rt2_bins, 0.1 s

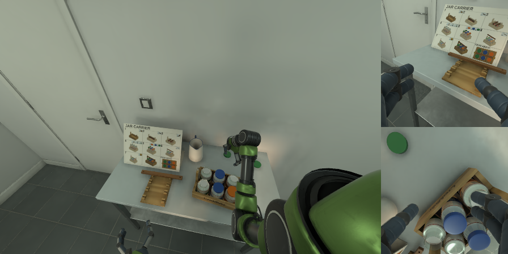R 504 -428 201, -1 -4 -100, -98 -18 2, 73, tips 0 -46 146, 12 45 147, -12 45 147. L 349 136 151, 98 0 -21, 0 -100 0, 86, tips 0 52 145, 12 -51 147, -12 -51 147. Base. Head -20 41. Camera 111 -30 878, 71 -26 -65, -34 -94 0

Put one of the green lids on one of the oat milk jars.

0 128 108 117 129 128 119 106 128 128 128 128 128 128 128 128 128 128 128 128 128 128 128 82 128 128 128 128 128 128 128 128 128 128 128 128 128 128
